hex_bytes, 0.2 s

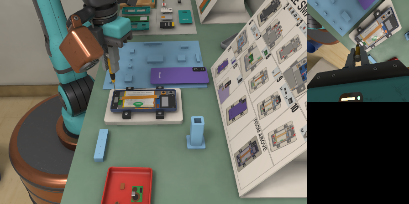R -115 387 575, 1 100 0, 88 -1 -48, 15. Camera 1364, -2 66 75, 100 3 0

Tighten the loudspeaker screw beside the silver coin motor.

7FA7F28008137F8D2AFFF
